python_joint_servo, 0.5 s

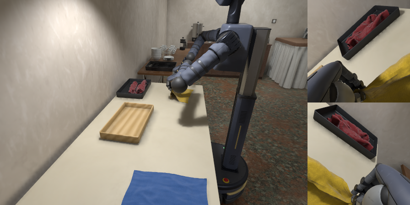R joints 79 61 -120 131 16 -63 95, 417 -217 890, 1 0 -100, 100 4 1, 0, tips 16 37 123, 21 48 125, 3 46 125, -13 47 122, -27 49 109. L joints 46 23 -84 121 11 -100 88, 407 15 891, 1 0 -100, -100 -4 -1, 0, tips 15 -39 125, 23 -51 126, 4 -50 125, -13 -47 122, -28 -49 109. Torso joints 762. Base. Camera 142 1292 1409, 27 -85 -44, -95 -30 -1
right.servo_j([1.386, 1.071, -2.087, 2.293, 0.284, -1.092, 1.657])
right.gripper.move(0.000)
right.move_thumb(0.016, 0.037, 0.123)
right.move_index(0.021, 0.048, 0.125)
right.move_middle(0.003, 0.046, 0.125)
right.move_ring(-0.013, 0.047, 0.122)
right.move_little(-0.027, 0.049, 0.109)
left.servo_j([0.809, 0.397, -1.470, 2.105, 0.190, -1.745, 1.540])
left.gripper.move(0.000)
left.move_thumb(0.015, -0.039, 0.125)
left.move_index(0.023, -0.051, 0.126)
left.move_middle(0.004, -0.050, 0.125)
left.move_ring(-0.013, -0.047, 0.122)
left.move_little(-0.028, -0.049, 0.109)
torso.move(0.762)
base.move(0.000, 0.000, 0.000)

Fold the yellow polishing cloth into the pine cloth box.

right.servo_j([1.511, 1.034, -2.006, 2.288, 0.508, -1.128, 1.558])
right.move_thumb(0.019, 0.062, 0.112)
right.move_index(0.019, 0.032, 0.118)
right.move_middle(0.005, 0.039, 0.121)
right.move_ring(-0.013, 0.048, 0.122)
right.move_little(-0.028, 0.049, 0.109)
left.servo_j([0.906, 0.432, -1.359, 2.131, 0.333, -1.772, 1.463])
left.move_thumb(0.019, -0.069, 0.110)
left.move_index(0.019, -0.034, 0.118)
left.move_middle(0.005, -0.042, 0.121)
left.move_ring(-0.013, -0.048, 0.122)
